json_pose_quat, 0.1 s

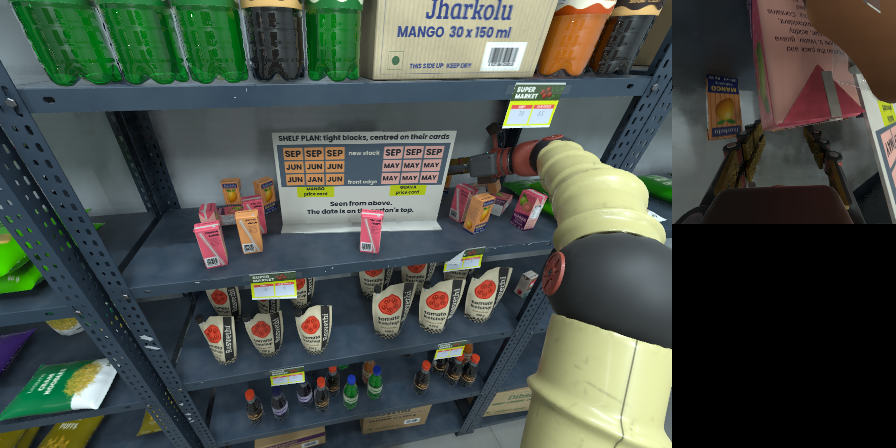R 749 -230 109, 77 52 -37, -52 85 11, 63. Base. Head -10 32. Camera 64 172 397, 83 -15 -53, -17 -98 0
{"arm": {"position": [0.749, -0.230, 0.109], "rotation": [0.525, -0.193, 0.805, 0.197], "gripper": 0.063}, "base": [0.000, 0.000, 0.000], "head": [-0.174, 0.559]}

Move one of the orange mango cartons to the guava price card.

{"arm": {"position": [0.755, -0.224, 0.106], "rotation": [0.525, -0.204, 0.806, 0.181]}, "head": [-0.176, 0.561]}
